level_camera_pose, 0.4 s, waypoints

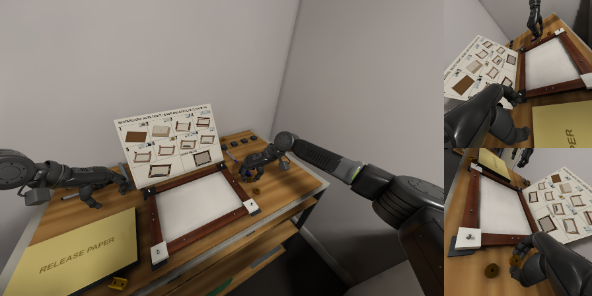R 123 480 437, 0 100 1, -98 0 18, 20, tips 15 31 124, 24 66 125, 6 65 125, -10 41 57, -22 41 52. L -350 398 286, 0 100 0, -61 0 -79, 51, tips 15 -13 124, 24 -80 126, 6 -80 126, -10 -40 66, -21 -39 60. Base. Head 0 30. Camera 532, 0 59 81, 100 0 0
R531620359500600501402500518020t500500500i500500500m500500500r500500500l500500500 L413600321500600500439500421051t500500500i500500500m500500500r500500500l500500500 B500500500 E500500

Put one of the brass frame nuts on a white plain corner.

R529611342498600499402498519005t501510497i499494499m501497499r500501499l500500499 L413599321i500501500m500501500 E499500
